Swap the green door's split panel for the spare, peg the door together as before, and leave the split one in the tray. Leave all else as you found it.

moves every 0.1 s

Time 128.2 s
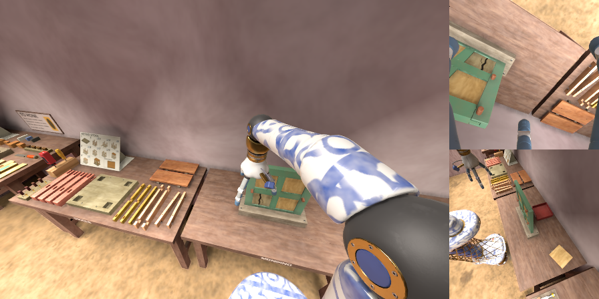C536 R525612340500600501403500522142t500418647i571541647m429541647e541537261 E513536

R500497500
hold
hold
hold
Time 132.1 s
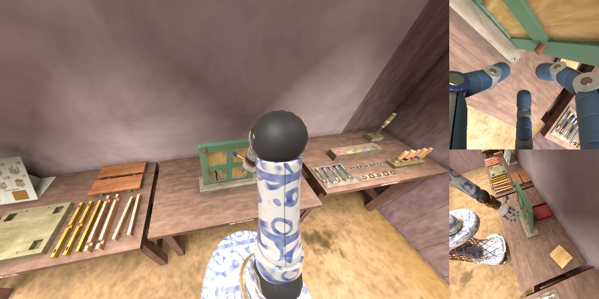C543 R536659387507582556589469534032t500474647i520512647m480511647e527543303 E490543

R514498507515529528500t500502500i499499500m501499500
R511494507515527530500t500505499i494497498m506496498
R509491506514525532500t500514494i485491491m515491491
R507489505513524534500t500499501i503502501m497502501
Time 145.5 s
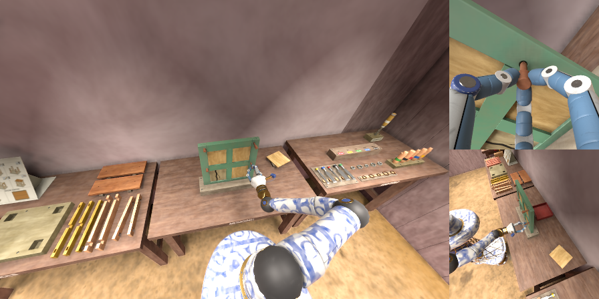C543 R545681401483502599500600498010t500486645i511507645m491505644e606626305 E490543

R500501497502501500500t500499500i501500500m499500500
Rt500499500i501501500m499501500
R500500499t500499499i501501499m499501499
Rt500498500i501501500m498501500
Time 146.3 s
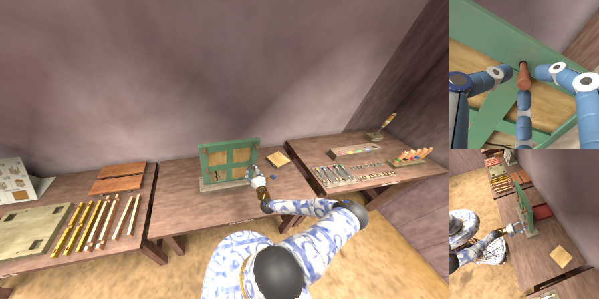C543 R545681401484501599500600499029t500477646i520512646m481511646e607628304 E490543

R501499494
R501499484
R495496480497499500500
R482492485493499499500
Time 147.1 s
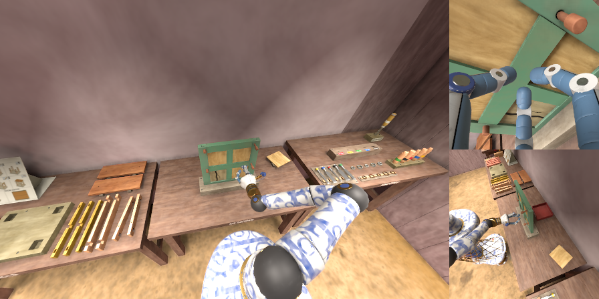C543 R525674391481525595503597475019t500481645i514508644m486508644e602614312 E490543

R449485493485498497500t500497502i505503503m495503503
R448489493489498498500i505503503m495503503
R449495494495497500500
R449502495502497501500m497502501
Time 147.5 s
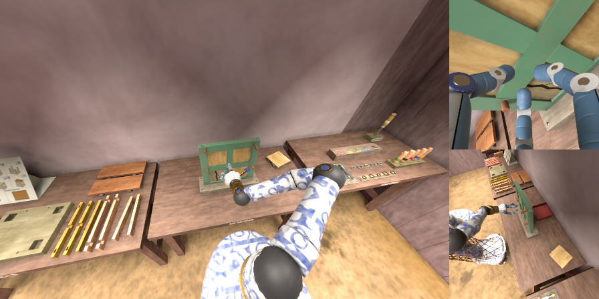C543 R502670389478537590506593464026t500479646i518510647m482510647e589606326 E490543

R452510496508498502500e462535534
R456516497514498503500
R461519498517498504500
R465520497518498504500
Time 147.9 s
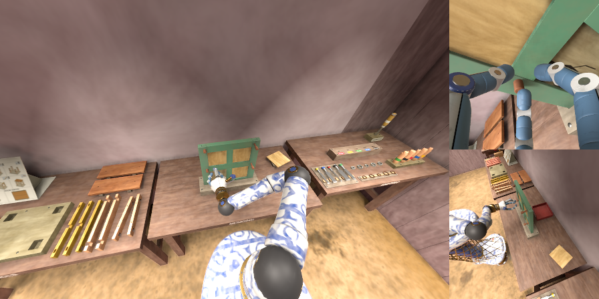C543 R484676388474517595503599483027t500479647i519511647m481511647e573623339 E490543

R470518497516498504500
R476514497513498503500
R485509498509498501500
hold
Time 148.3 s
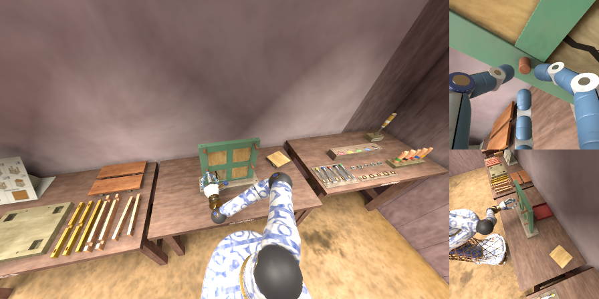C543 R475681386471500596500600500027t500479647i519511647m481511647e561637342 E490543

hold
hold
hold
R499501507501503502500
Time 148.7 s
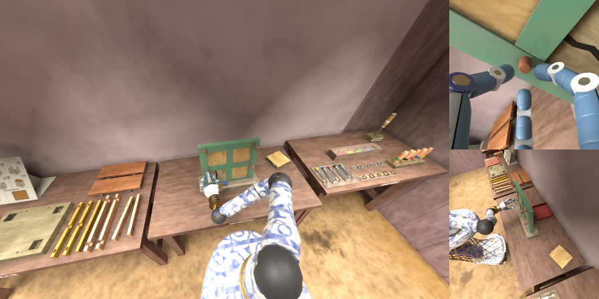C543 R475681387471500596500600500027t500479647i519511647m481511647e561638342 E490543

R497501514503506503500
R496501516502507501500
R497500514501507500500
R498500508
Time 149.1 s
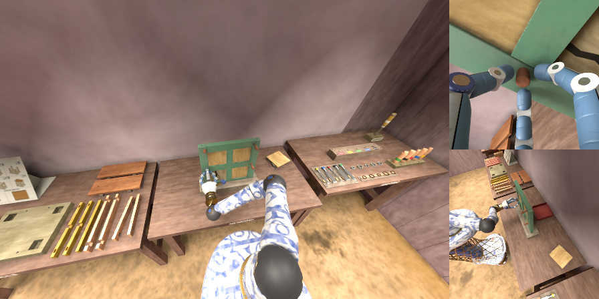C543 R474682393481496598498600503027t500479647i519511647m481511647e556642342 E490543

R499500502
hold
Rt500503500i497498500m502498500
Rt500505500i495497500m504497500
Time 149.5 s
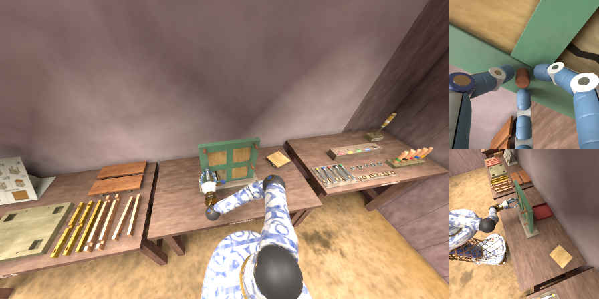C543 R474681393481496598498600503025t500480647i518510647m482510647e555642342 E490543

Rt500505500m504497500
Rt500505500i495497500m505498500
Rt500500499i496498500m505498500
Rt500505498i494497497m505497497
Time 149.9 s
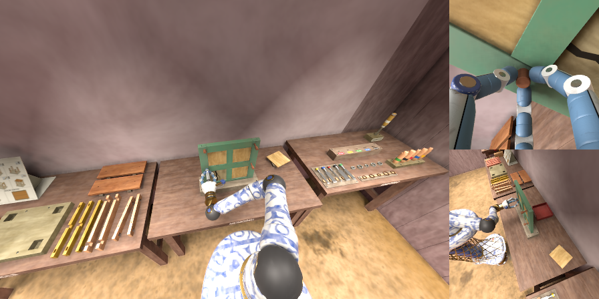C543 R474681393481496598498600503015t500483647i513507647m487507647e555642342 E490543

Rt500516491i481489487m518489487
Rt500526485i471483476m528484477
Rt500522487i475485480m523487482
Rt500525485i472483477m526485479
Rt500528481i468480471m529482474
Rt500532478i465478465m533480468
Rt500533476i464477462m534479465
hold
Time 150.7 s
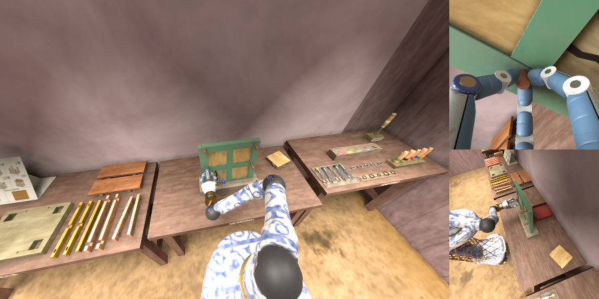C543 R474681393481496598498600503009t500486645i510507645m491506644e555642342 E490543

R501500494m533479466
R502500488499501500500
R503500484
R503500481
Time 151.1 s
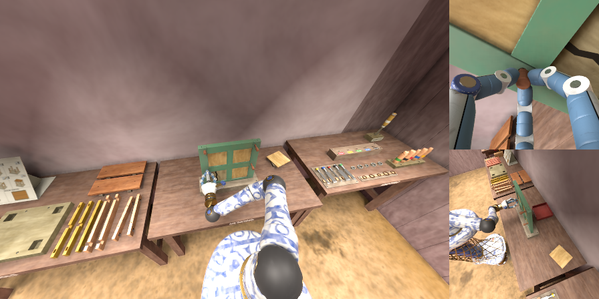C543 R475681390482497598498600503009t500486645i510507645m491506644e556643342 E490543

R503500481e499501500
R503501483
hold
R501500494
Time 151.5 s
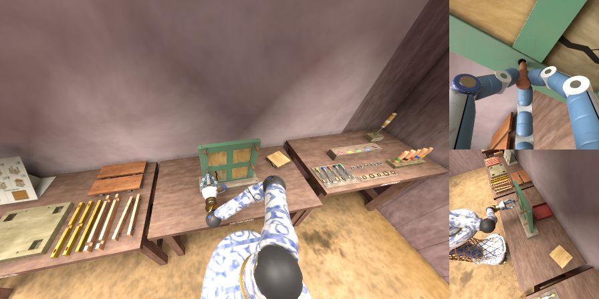C543 R476682385482497598498600502009t500486645i510507645m491506644e555643342 E490543

R500499498t500531478i466477466m531479470
Rt500526483i471479473m526482477
Rt500524485i473480476m524483480
hold
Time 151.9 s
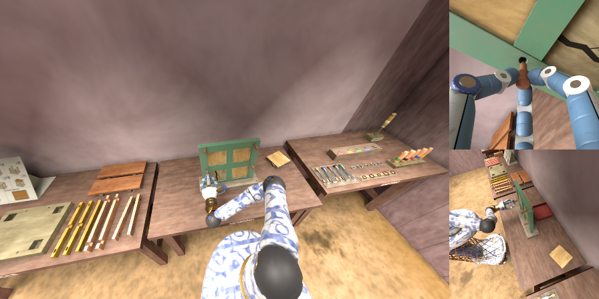C543 R476682384482497598498600502009t500486645i510507645m491506644e555644342 E490543

Rt500525484
hold
hold
R499499505499501500500
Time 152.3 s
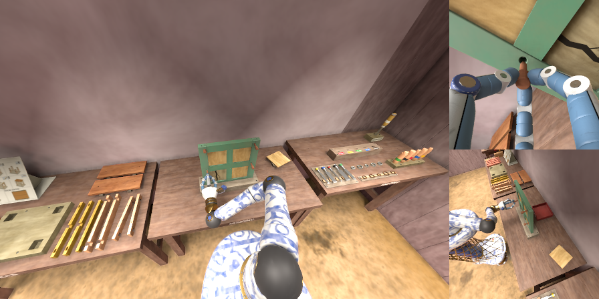C543 R476682385482497598498600502009t500486645i510507645m491506644e555644342 E490543

R498498510498502500500
R497499512
R498499510499500499500
R499499508499500499500t500527482i471479473m526481477
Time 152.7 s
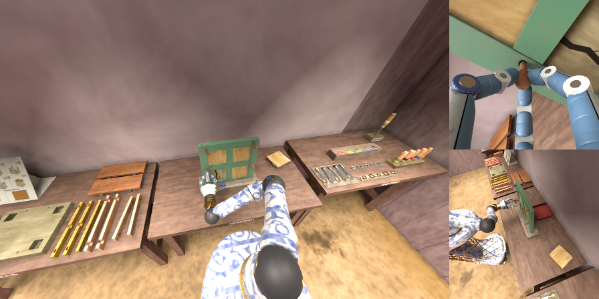C543 R475681389483499599498600500009t500486645i510507645m491506644e555643342 E490543

R499499505499500500500t500530479i468477467m529480472
Rt500533475i465475462m532478467
Rt500535473i463475459m534477464
Rt500528481i469480472m528481475
R501501500501499500500t500510495i488492493m511493494
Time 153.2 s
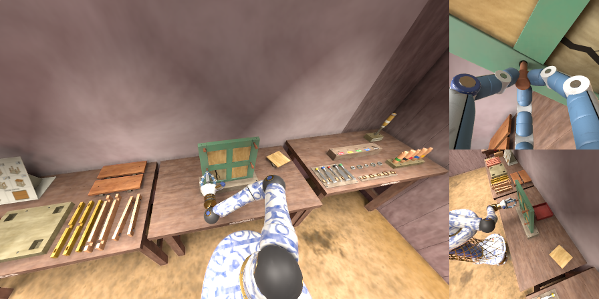C543 R474681389484500599498600500009t500486645i510507645m491506644e555643343 E490543

R502502496502498501500t500499500i501500500m500500501
R502501496502498501500t500499500m499501500
Rt500499500i501501500m499501500
Rt500498500i501501500m498501499
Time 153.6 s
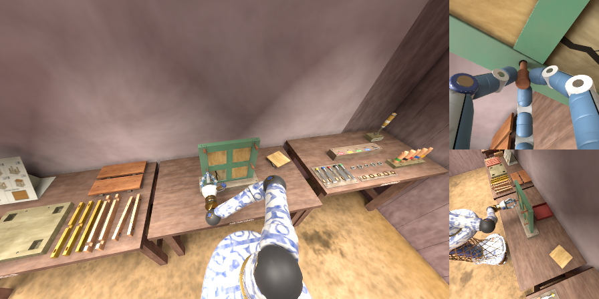C543 R475681387481498598497600502014t500483646i512508645m489507645e556643342 E490543

Rt500495500i505502500m495502500
Rt500494500i507503500m492504501
Rt500496501i506503501
Ri504502501m495502502
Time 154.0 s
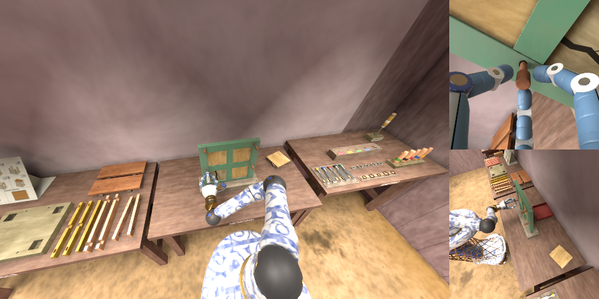C543 R475681387481498598497600502026t500477646i518511646m483511645e556643342 E490543

R500500498
R502499489
R505496481499499499500
R509485485496496499500
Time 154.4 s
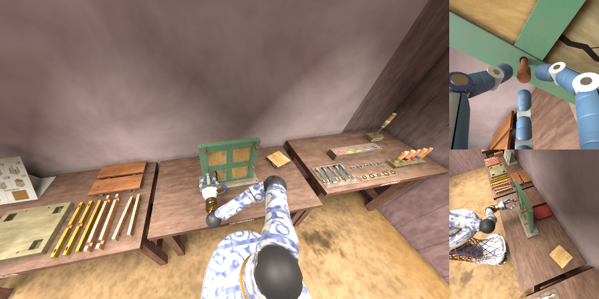C543 R476681383481498598498600501029t500477647i519511646m480511647e557643341 E490543

R511474493493493499500t500501500m501500500
R514463498491491498500t500504499i496497499m505497498
R513456500490491498500t500501500i499499500m501500500
R507453503494494498500e526447492
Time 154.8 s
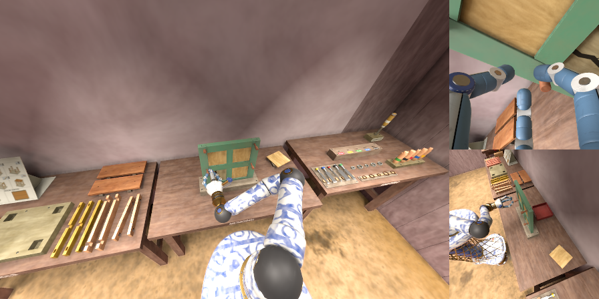C543 R481667381470511595501599489024t500480646i517510646m483510646e571625339 E490543

R499454506499499499500e508459497
R490455509505505501500
R485457511509510502500
R485464510510511501500
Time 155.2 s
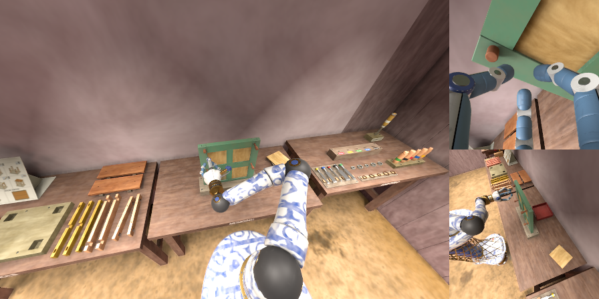C543 R478647384475507596500600493026t500479647i518510646m482511647e568614341 E490543

R488473507508509501500
R494485504
R498495501
hold
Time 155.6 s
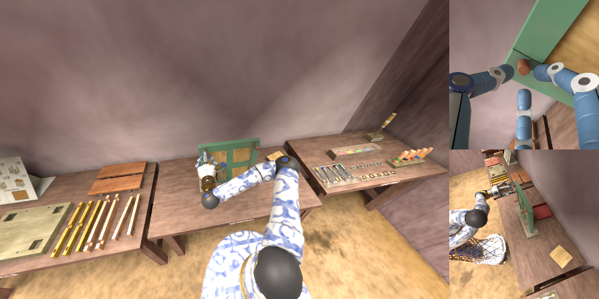C543 R475640386482500598499600500027t500479647i518510646m482511647e561614344 E490543

hold
R498501508503500500500
R497502515504499501500
R497501516503499501500
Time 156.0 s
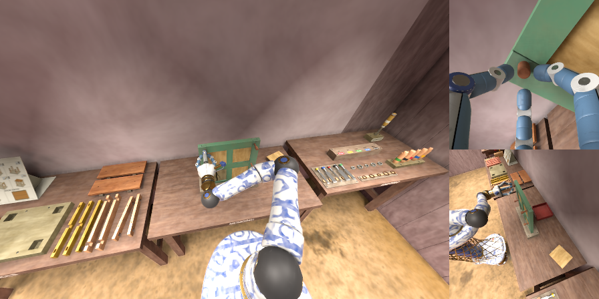C543 R474640389482497598498600503027t500479647i518510646m482511647e561614344 E490543

R498500513
R499500508
hold
hold
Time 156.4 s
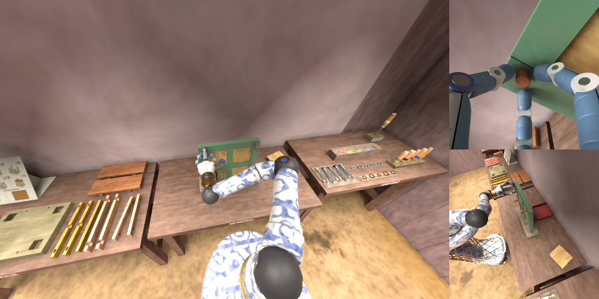C543 R474640393482496598498600504027t500479647i518510646m482511647e561614344 E490543

Rt500503500i499499500m502498500
Rt500505500i497498500m504497500
Rt500505500
Rt500505500i496498500m505498500
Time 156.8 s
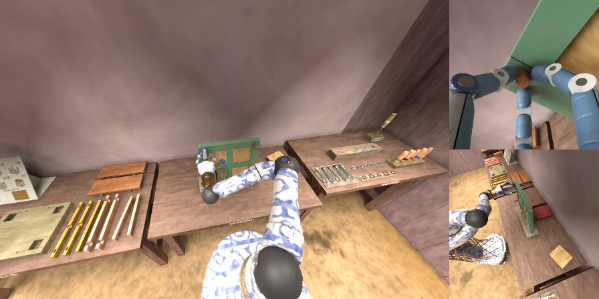C543 R474640393481496598498600504019t500483647i516509646m485509647e561614344 E490543

Rt500500499i496498501m505498500
Rt500500499m504498500
Rt500502499i500500499m501499499
Rt500515494i485492491m514491491
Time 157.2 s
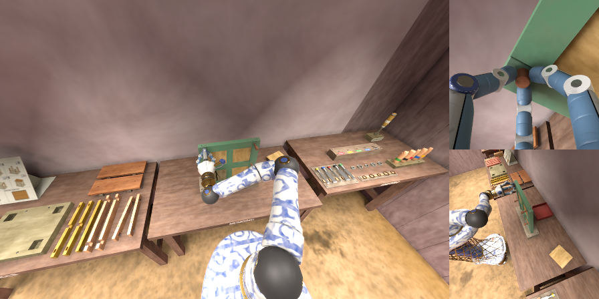C543 R474640393481496598498600504014t500483647i513508646m489507646e561614344 E490543

Rt500525487i474485480m526485480
Rt500530481i468481472m532481471
R500500500t500531478i467480468m533480468
Rt500531479i467480470m532480469
Rt500530480i468480471m531481471
Rm531480470
hold
R500500499
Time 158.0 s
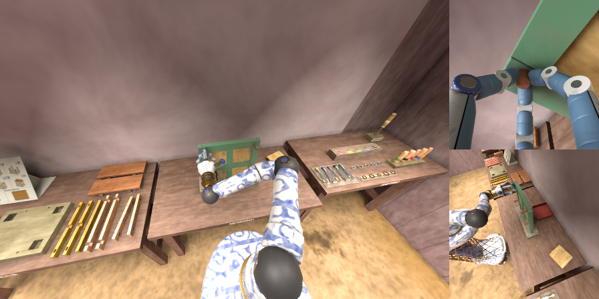C543 R474640393482495598498600504009t500486646i510507645m492506645e561614344 E490543

R501500493
R503500487
R503500484
R503500483499501500500i469479472m530480471
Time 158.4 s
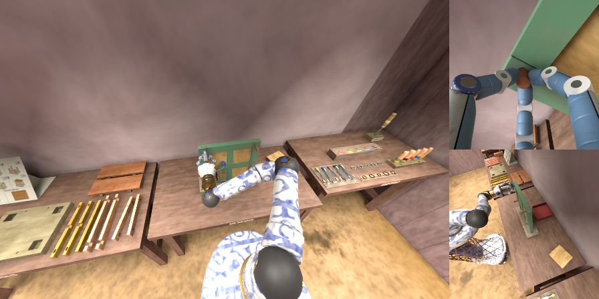C543 R475640389482496598498600504009t500486646i510507645m492506645e561614343 E490543

R503500481
R503500481
R502500487
hold
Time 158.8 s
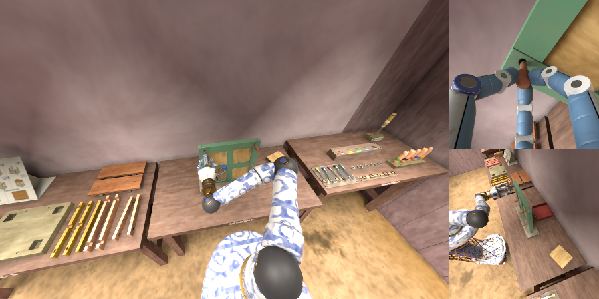C543 R476640384482496598498600503009t500486646i511507645m492506645e560615344 E490543

hold
hold
hold
hold
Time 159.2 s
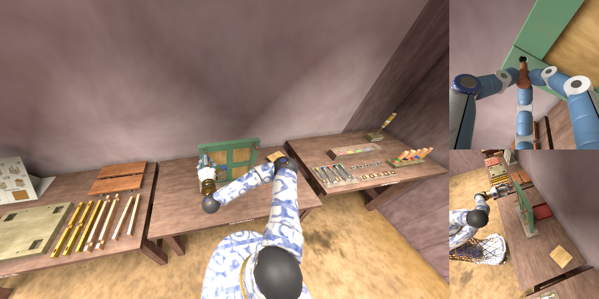C543 R475640383482496598498600503009t500486646i511507645m492506645e560615344 E490543

Ri470479473
hold
hold
R499499503
R498498507499500500500
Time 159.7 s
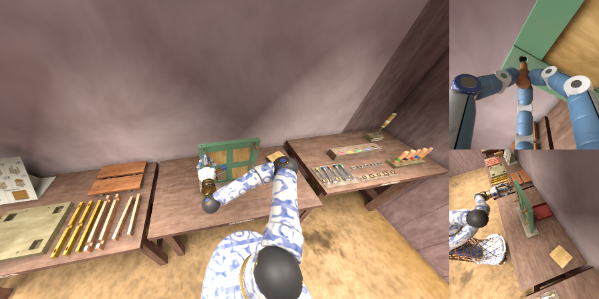C543 R475640384482496598498600503009t500486646i511507645m492506645e560615344 E490543

R498498510498500499500
R498499510498500499500
R498499510
R498499510498500500500t500530479e501494500
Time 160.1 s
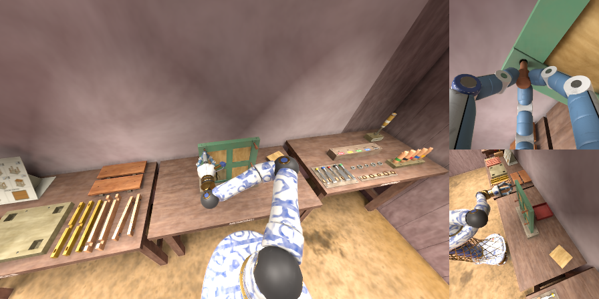C543 R474639388483499598499600501009t500486646i511507645m492506644e560614344 E490543

R499499508
hold
Rt500531478i469478472m531479470
Rt500532477i469478471m531479469
Rt500529480i471480475m529480473
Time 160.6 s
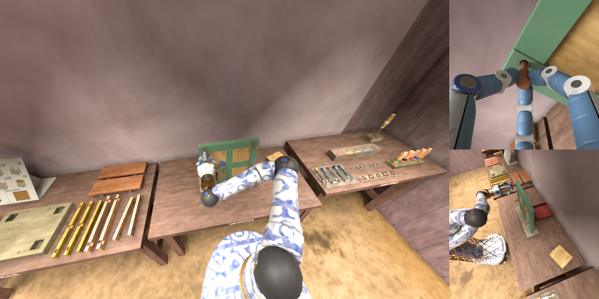C543 R474641389483500598499600500009t500486645i511507645m492506644e560615344 E490543

R500501502501500500500t500514493i485489491m515490490
R501501499t500499500i500500501m500500501
R501501496501499500500t500499500i501500500m499500500
R501500495502499500500t500501499i499500499m501500499
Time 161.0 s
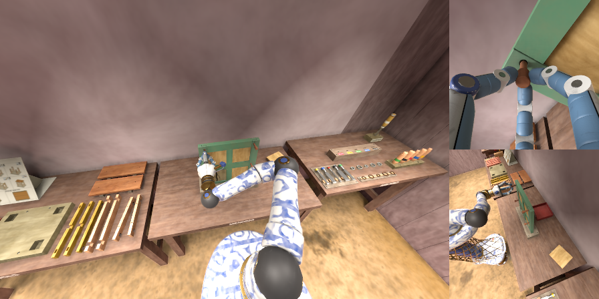C543 R475641388482499598499600501013t500483646i512508646m490507646e561615344 E490543

R501500496t500501499i499500499m501500499
Rt500499499i501500499m500500499
R500500499t500494500i506503500m492504500
Rt500492500i508503500m489505500
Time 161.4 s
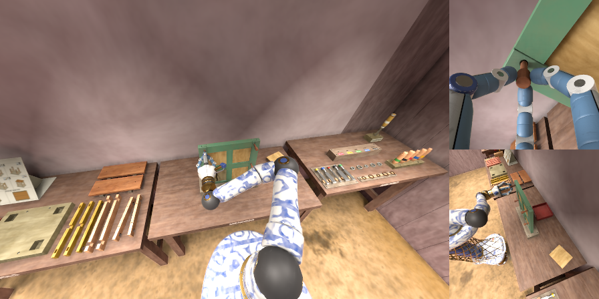C543 R475641387482498598499600502016t500482646i514509645m489508645e560615344 E490543

Rt500494501i507503501m490504501
Rt500498501i504501501m495502502
R503500492i501500501
R507499483t500501500
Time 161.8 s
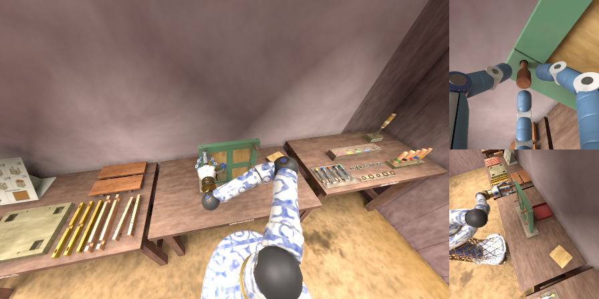C543 R475641386482498598499600502031t500476647i520512646m480512646e561615344 E490543

R517499485502500501500
R528499497503500501500t500499500i501501500m499500500
R539499508504500501500t500493500i506504500m494503500
R547499513505501501500t500488500i511506500m489506500
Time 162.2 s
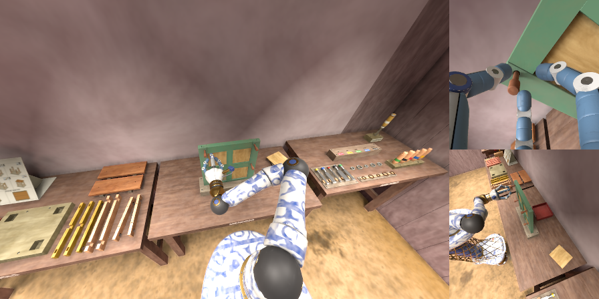C543 R486641384482494598498600506034t500475647i521512646m479512647e571613339 E490543

R550499515507501501500t500484500i515508500m486508500
R550499517509500502500t500482500i516509500m484509500e536486473
R540499520508500502500t500482500i517510500m483510500e525490479
R526499523506500501500t500482500i517510500m483510500
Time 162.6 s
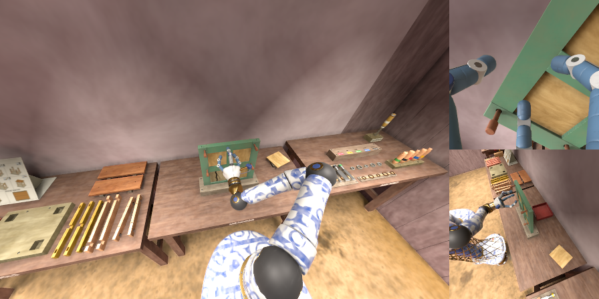C543 R506640391482482597495598517074t500454647i538522647m462522647e586608329 E490543

R511500524504500500500t500482500i517510500m483510500
R502500522t500482500i516510500m483510500
R497500517t500482500i516509500m484509500
R497500511t500482499i516509499m484509499
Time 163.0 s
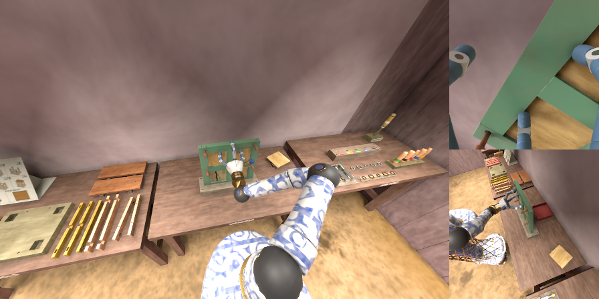C543 R509640400482478596495598521120t500432647i558534647m441534647e587608329 E490543

R499500506t500486499i513507499m487507499
R500500503t500492500
Ri503502500
hold
